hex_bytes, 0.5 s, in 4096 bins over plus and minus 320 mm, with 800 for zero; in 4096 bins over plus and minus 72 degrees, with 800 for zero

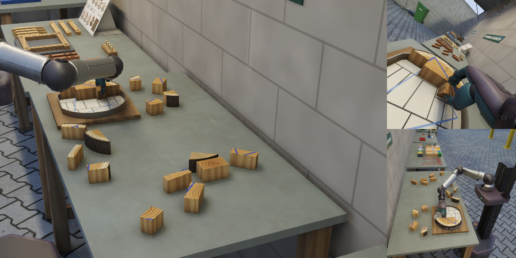R -369 818 2064, -13 94 33, -33 -35 88, 25, tips 15 25 124, 24 64 126, 6 65 125, -10 43 55, -22 42 51. Base. Camera 892, 0 44 90, 100 -1 0

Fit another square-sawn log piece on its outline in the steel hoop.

8018207DE7AE7FD7FEA3F7FD7CA8067FE83680480182B8058027FD80C7FD7FA807800800800
